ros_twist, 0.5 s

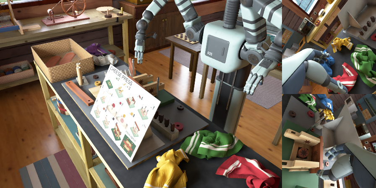R 438 -294 1042, 5 -6 -100, 67 75 -1, 39, tips 12 14 105, 20 65 105, 5 65 105, -8 34 55. L 359 367 1155, 0 0 -100, -100 0 0, 81, tips 13 10 103, 18 -89 104, 3 -89 105, -11 -90 102. Base. Camera 1167 745 1633, -48 -68 -55, -82 58 0

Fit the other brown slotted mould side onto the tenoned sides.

right_twist: {linear: {x: -0.063, y: -0.099, z: -0.030}, angular: {x: -0.03, y: -0.07, z: 1.09}}
right_gripper: {position: 0.039}
right_thumb: {thumb_x: 0.000, thumb_y: 0.000, thumb_z: 0.000}
right_index: {index_x: 0.000, index_y: 0.000, index_z: 0.000}
right_middle: {middle_x: 0.000, middle_y: 0.000, middle_z: 0.000}
right_ring: {ring_x: 0.000, ring_y: 0.000, ring_z: 0.000}
left_twist: {linear: {x: 0.000, y: -0.001, z: 0.000}, angular: {x: 0.00, y: 0.00, z: 0.00}}
left_gripper: {position: 0.081}
left_thumb: {thumb_x: 0.000, thumb_y: 0.000, thumb_z: 0.000}
left_index: {index_x: 0.000, index_y: 0.000, index_z: 0.000}
left_middle: {middle_x: 0.000, middle_y: 0.000, middle_z: 0.000}
left_ring: {ring_x: 0.000, ring_y: 0.000, ring_z: 0.000}
cmd_vel: {linear: {x: 0.000, y: 0.000}, angular: {z: 0.000}}
